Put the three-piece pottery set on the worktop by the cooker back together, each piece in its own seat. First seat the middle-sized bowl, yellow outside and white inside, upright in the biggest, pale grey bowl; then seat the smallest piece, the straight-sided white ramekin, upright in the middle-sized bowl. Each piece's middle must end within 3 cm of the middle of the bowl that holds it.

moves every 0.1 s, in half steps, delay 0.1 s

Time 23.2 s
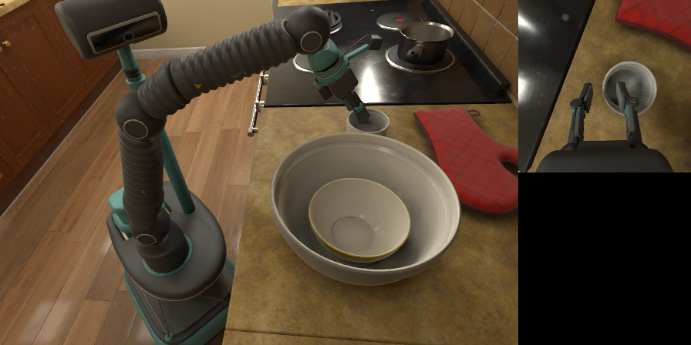C546 R547603394551585513530497405039e427590384

R500500500
R500500500
hold
hold
hold
R498482495498502499500
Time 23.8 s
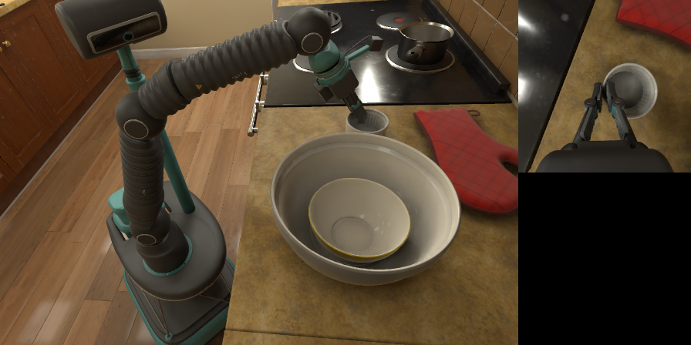C546 R547604394551585513530497405007e428591384

R495460487496502498500
R487434475493504497500
R481420464488504497500
R474410454484506496500
R470408446483508495500
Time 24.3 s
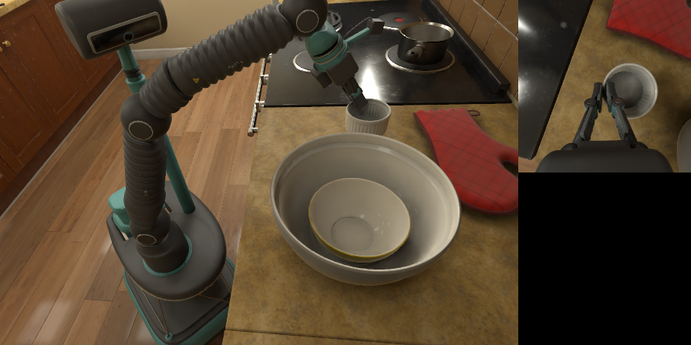C546 R544590388553585507527491404007e432592384

R467412439483510493500
R467422428486512492500
R466436416490514494500
R468452406493514495500
R470470396500516496500
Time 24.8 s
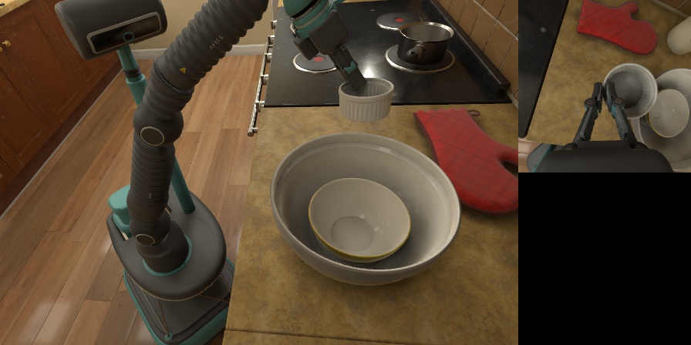C546 R536571372557582493518479404007e437594381

R473486393503516497500
R478508393506518500500
R482528397510518502500
R486546405516516504500
R490556416517514505500
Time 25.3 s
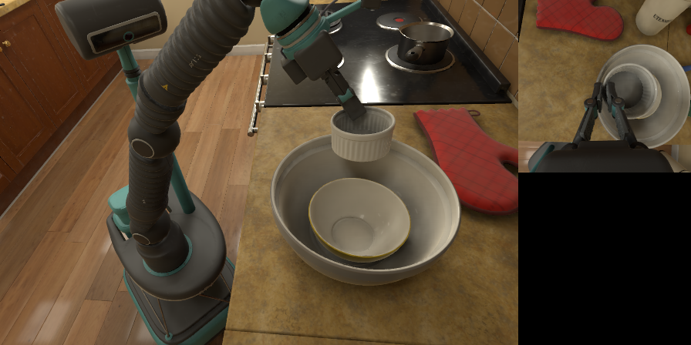C546 R530571343556582489502485401007e434594370

R496556433514510504500
R496550448510508502500
R495538465507506503500
R496528479504504502500
R499514493
